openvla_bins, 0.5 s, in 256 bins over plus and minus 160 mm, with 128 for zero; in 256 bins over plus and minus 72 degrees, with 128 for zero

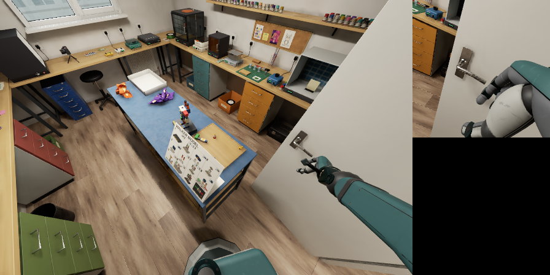R 417 127 591, -15 33 93, 81 -50 31, 20, tips 16 22 124, 15 72 125, 6 43 74. Base. Head 77 52. Camera 1688, 0 -62 -79

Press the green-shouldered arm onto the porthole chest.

128 128 128 128 128 128 53 128 128 128 128 128 128 128 128 128 232 144 161 128 128
